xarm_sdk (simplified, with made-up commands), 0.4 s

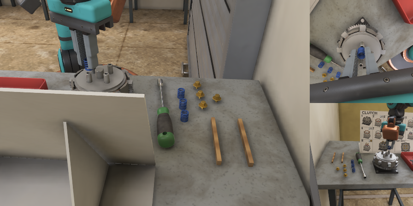R 575 166 125, 0 0 -100, -56 -83 0, 16. Camera 1065 284 391, -79 2 -61, 3 100 0
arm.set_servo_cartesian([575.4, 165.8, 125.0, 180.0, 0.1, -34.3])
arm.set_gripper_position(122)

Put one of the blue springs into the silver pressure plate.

arm.set_servo_cartesian([577.0, 161.9, 120.6, 179.8, -0.1, -34.5])
arm.set_gripper_position(0)
